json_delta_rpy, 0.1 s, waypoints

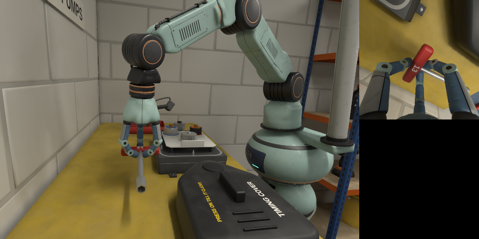R 552 238 965, 2 -13 -99, -4 99 -13, 21, tips 0 -25 147, 13 9 144, -12 9 144. Base. Camera 547 748 1161, -18 -96 -21, -98 17 5

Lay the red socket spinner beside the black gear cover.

{"arm": {"position": {"x": -3.7, "y": 8.4, "z": -77.2}, "rotation": {"roll": 6.1, "pitch": 1.2, "yaw": -0.9}, "grip": 0.04, "thumb": {"thumb_x": 0.0, "thumb_y": 25.2, "thumb_z": -13.0}, "index": {"index_x": -7.1, "index_y": -18.6, "index_z": -8.9}, "middle": {"middle_x": 4.1, "middle_y": -17.8, "middle_z": -7.0}}, "base": {"forward": 0.3, "left": 0.0, "turn_left": 0.0}}
